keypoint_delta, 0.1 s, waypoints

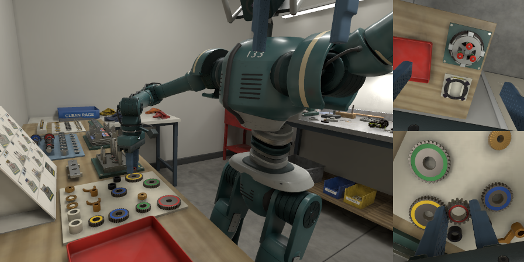R -209 308 743, 0 100 0, -20 0 -98, 28. L 126 -54 325, 0 100 0, 51 0 -86, 110. Base. Camera 379, 1 23 97, 100 -3 0

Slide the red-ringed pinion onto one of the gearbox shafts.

R444435591493500473505501527 L500500500 B500500500
